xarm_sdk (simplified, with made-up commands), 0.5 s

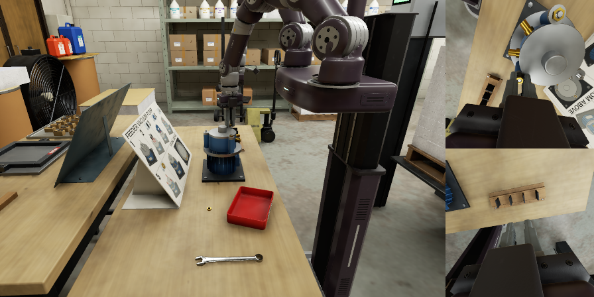R 263 -411 239, 0 0 -100, 1 -100 0, 20. L 315 -154 192, -1 1 -100, 96 29 -1, 12. Base. Camera 373 892 534, -2 -92 -40, -100 3 -1
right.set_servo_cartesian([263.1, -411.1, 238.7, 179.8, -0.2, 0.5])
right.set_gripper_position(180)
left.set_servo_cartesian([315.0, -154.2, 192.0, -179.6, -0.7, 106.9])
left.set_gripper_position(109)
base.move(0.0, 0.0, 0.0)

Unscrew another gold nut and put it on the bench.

right.set_servo_cartesian([263.2, -411.2, 238.7, 179.8, -0.2, 0.5])
left.set_servo_cartesian([315.6, -151.9, 219.1, -179.6, -0.5, 106.3])
left.set_gripper_position(1)
base.move(0.1, 0.1, 0.0)
